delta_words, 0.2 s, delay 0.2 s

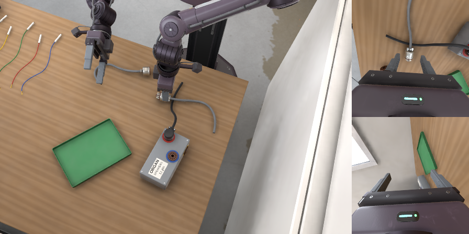R -211 912 600, -8 21 -98, 13 97 19, 110. L 23 980 586, 1 100 0, -17 0 -99, 56. Camera 1053, 5 90 44, 100 -5 0

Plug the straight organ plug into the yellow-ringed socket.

R right 28 down 2 near 25 tipnear 2 ccw 1 tipleft 11 L left 4 down 13 away 4 cw 2
